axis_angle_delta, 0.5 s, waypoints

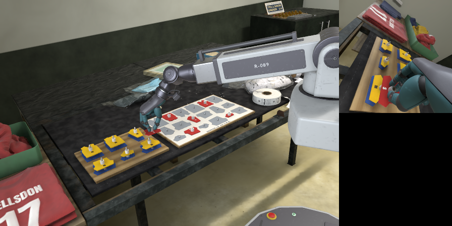R 653 115 96, 0 0 -100, 76 65 0, 7, tips 16 37 122, 23 60 122, 6 58 123, -8 29 69, -17 31 61. Base. Camera 84 985 662, 43 -79 -44, -89 -45 -8

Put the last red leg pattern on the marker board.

position: -5.4 -14.0 -0.2; rotation: -0.13 0.19 0.97 0.2; gripper: 0.0; thumb: 0.0 0.6 -0.2; index: 0.0 -0.2 -0.1; middle: 0.0 -0.4 -0.1; ring: -0.1 0.0 -0.3; little: 0.1 0.0 0.0
base: 0.0 0.0 0.0
